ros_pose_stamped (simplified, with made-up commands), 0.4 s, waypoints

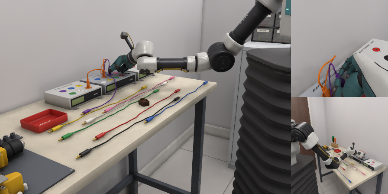R 618 -494 64, 78 -7 -63, -8 -100 1, 2, tips 20 34 107, 19 56 108, 7 46 62, -10 43 56, -22 42 51. Base. Camera 599 807 390, -11 -94 -33, -99 12 -1
pose: {position: {x: 0.6182, y: -0.4944, z: 0.0638}, orientation: {x: 0.901, y: -0.035, z: 0.432, w: 0.022}}
gripper: {position: 0.0017}
thumb: {thumb_x: 0.0200, thumb_y: 0.0339, thumb_z: 0.1073}
index: {index_x: 0.0186, index_y: 0.0558, index_z: 0.1076}
middle: {middle_x: 0.0066, middle_y: 0.0455, middle_z: 0.0624}
ring: {ring_x: -0.0098, ring_y: 0.0430, ring_z: 0.0557}
little: {little_x: -0.0216, little_y: 0.0416, little_z: 0.0508}
base: {forward: 0.0000, left: 0.0000, turn_left: 0.000}

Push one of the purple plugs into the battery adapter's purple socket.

pose: {position: {x: 0.6209, y: -0.4941, z: 0.0697}, orientation: {x: 0.900, y: -0.032, z: 0.434, w: 0.019}}
gripper: {position: 0.0077}
thumb: {thumb_x: 0.0200, thumb_y: 0.0299, thumb_z: 0.1073}
index: {index_x: 0.0186, index_y: 0.0598, index_z: 0.1076}
middle: {middle_x: 0.0066, middle_y: 0.0456, middle_z: 0.0624}
ring: {ring_x: -0.0099, ring_y: 0.0429, ring_z: 0.0558}
little: {little_x: -0.0212, little_y: 0.0415, little_z: 0.0508}
